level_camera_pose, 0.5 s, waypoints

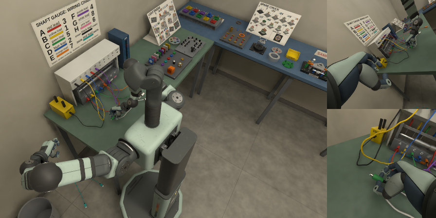R -240 1218 854, -27 87 -41, -83 1 56, 3, tips 14 27 90, 17 48 91, 6 38 53, -8 36 47. L -436 1004 503, 21 91 36, 15 34 -93, 14, tips 14 -21 90, 14 -58 91, 6 -37 62, -8 -34 55. Base. Camera 2106, 7 79 62, 100 -8 0
R440804463473587459417501556003t500500500i500500500m500500500r500500500 L391751376521591536515534407014t500500500i500500500m500500500r500500500 B500500500

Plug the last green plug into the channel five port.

R450789473456577455431502572000t502516492i501486491 L391751376521591536515534407013i500499500m500501500 B500499500
